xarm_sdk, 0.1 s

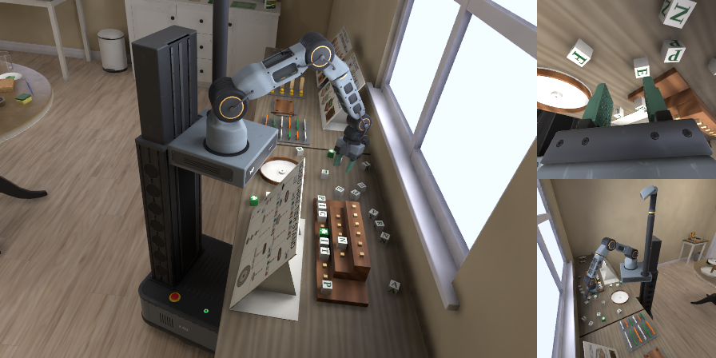R 436 267 108, -6 -19 -98, 96 -29 -1, 44. Base. Camera 568 -1042 959, -25 76 -60, 92 38 10
arm.set_servo_cartesian([436.1, 267.2, 108.0, -179.7, 11.5, 73.1])
arm.set_gripper_position(401)
base.move(0.0, 0.0, 0.0)

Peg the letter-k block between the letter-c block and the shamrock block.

arm.set_servo_cartesian([420.9, 328.2, 92.9, -179.8, 13.0, 83.5])
